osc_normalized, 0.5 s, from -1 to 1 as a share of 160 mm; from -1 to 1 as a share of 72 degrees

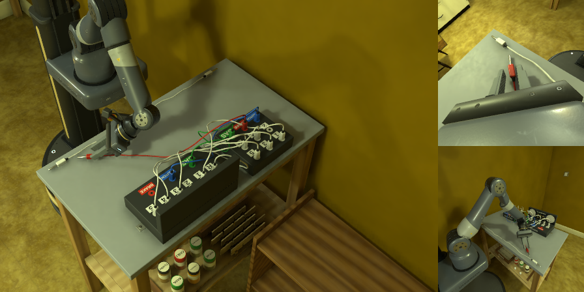R 406 -237 828, -45 -64 -62, -82 57 0, 27. Base. Camera 1470 -730 2144, -47 46 -75, 68 73 2

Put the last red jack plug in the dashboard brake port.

[-0.027, -0.036, -0.079, 0.000, 0.000, 0.000, 0.51, 0.000, 0.000, 0.000]
